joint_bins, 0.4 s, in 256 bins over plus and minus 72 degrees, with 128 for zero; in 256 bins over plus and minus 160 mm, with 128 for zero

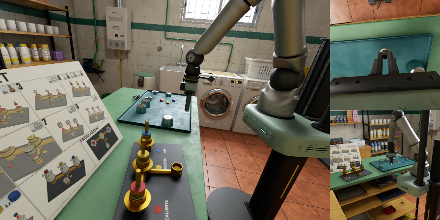R joints -30 29 -42 127 34 36 -26, 435 -41 943, 0 0 -100, 18 98 0, 11. Torso joints 573. Base. Camera 578 654 1210, -5 -92 -39, -100 2 8

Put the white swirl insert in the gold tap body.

103 133 128 118 128 134 156 0 128 128 128 128
